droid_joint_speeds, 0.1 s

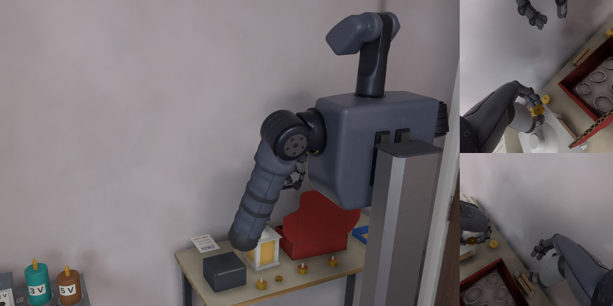R joints 72 38 -96 101 41 -52 56, 555 -84 1040, 0 0 -100, 91 42 0, 29, tips 15 25 125, 24 69 126, 6 69 125, -10 40 66, -22 39 60. L joints 12 15 -39 101 0 -69 33, 492 67 932, 0 0 -100, -99 17 0, 16, tips 15 -32 124, 24 -64 125, 6 -63 125, -10 -43 56, -22 -42 51. Torso joints 900. Camera -878 737 1721, 88 -34 -33, -36 -93 0

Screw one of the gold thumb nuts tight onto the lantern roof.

[0.00, 0.00, 0.00, -0.01, 0.00, 0.00, 0.00, 0.69, 0.000, 0.000, 0.000, 0.000, 0.000, 0.000, 0.000, 0.000, 0.000, 0.000, 0.000, 0.000, 0.000, 0.000, 0.000, 0.01, -0.01, 0.00, -0.08, 0.00, 0.06, 0.00, 0.98, 0.000, 0.000, 0.000, 0.000, 0.000, 0.000, 0.000, 0.000, 0.000, 0.000, 0.000, 0.000, 0.000, 0.000, 0.000, 0.000]
